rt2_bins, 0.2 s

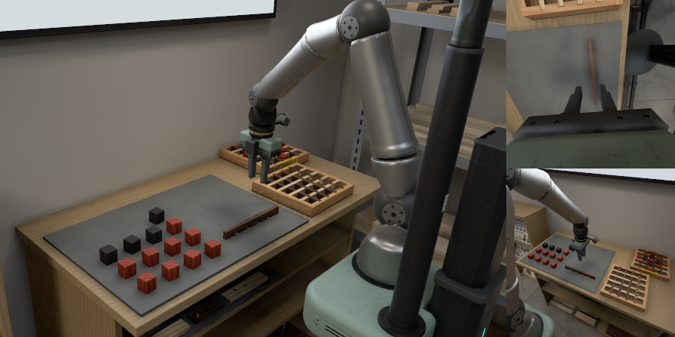R 467 -29 956, 0 -1 -100, -100 -1 0, 32. Camera -338 930 1530, 60 -69 -40, -74 -67 6

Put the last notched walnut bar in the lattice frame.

0 124 138 113 128 128 128 181
